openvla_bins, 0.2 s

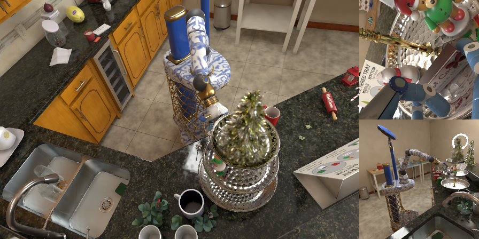R 202 72 937, 44 90 -4, -12 11 99, 86, tips 0 27 98, 59 30 150, -53 26 149. Base. Camera 1110, -12 -58 -81

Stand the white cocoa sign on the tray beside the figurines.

128 128 128 128 128 128 153 128 127 127 133 128 129 119 129 128 128 128 128
